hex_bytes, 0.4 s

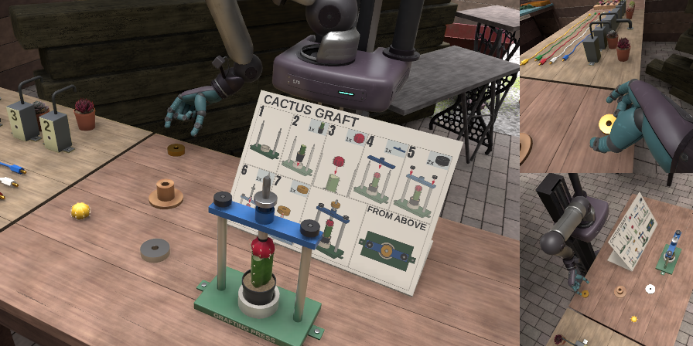R -178 579 1150, -31 75 -58, -88 0 47, 47, tips 15 4 124, 15 89 125, 6 43 74, -10 40 66, -22 39 60. Base. Camera 1479, 3 52 85, 100 -5 0

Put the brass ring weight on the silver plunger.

7148767BA7E27EE837832800800800800800800800800800800800800800800800800800800
